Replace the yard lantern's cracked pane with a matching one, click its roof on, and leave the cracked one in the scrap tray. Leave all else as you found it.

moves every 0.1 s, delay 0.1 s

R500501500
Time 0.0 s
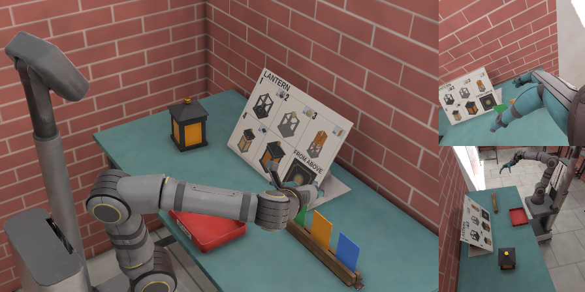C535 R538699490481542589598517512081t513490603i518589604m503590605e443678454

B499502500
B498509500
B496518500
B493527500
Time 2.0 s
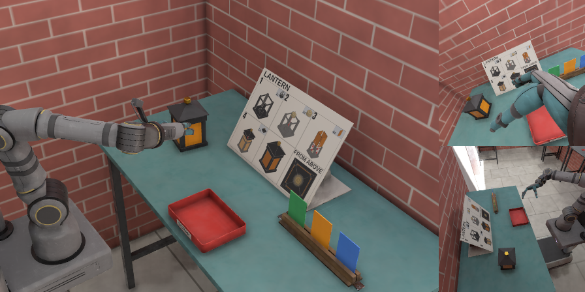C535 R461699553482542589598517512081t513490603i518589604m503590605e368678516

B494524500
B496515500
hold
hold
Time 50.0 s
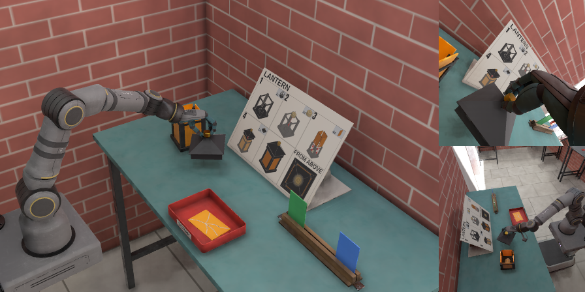C535 R484744612537593506591462517017t512525605i518552605m503557605e396683546

hold
R500488500501499500500
R500474500501496500500
R499456503501493500500
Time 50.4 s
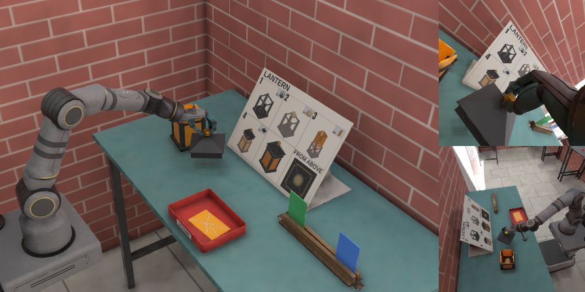C535 R484742612537593507591462517017t512525605i518552605m503557605e396683546

R496447509500490500500
R487456526500486500500
R479473543499482500500
R473491556499480501500e511506507
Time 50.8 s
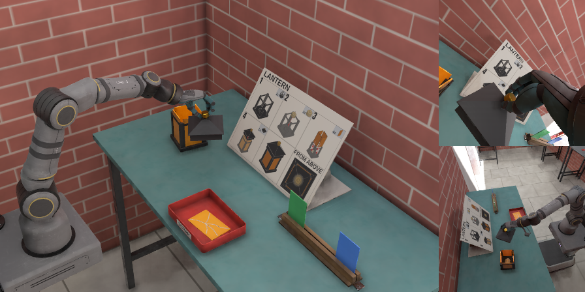C535 R482727617536593512588462528017t512526605i518552605m503557605e393681543

R471500562499480501500
R470504562500480501500
R471505560500481500500
R476506549500484500500
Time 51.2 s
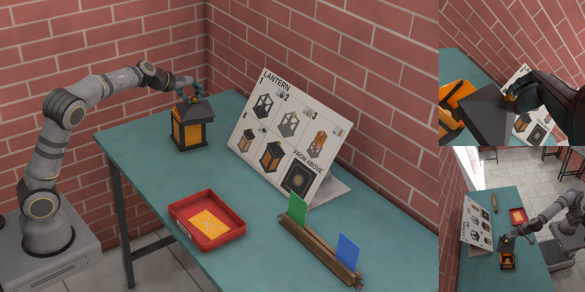C535 R472726637532593518580463548017t513526605i518552605m503557605e397683546

R482505537500488500500
R490503521
hold
R499501503
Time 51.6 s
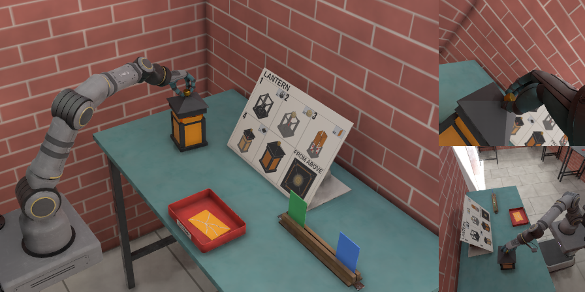C535 R466727649529593522573464558017t513526605i518552605m503557605e400687551

hold
R500501500
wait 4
R500506499
R501511498
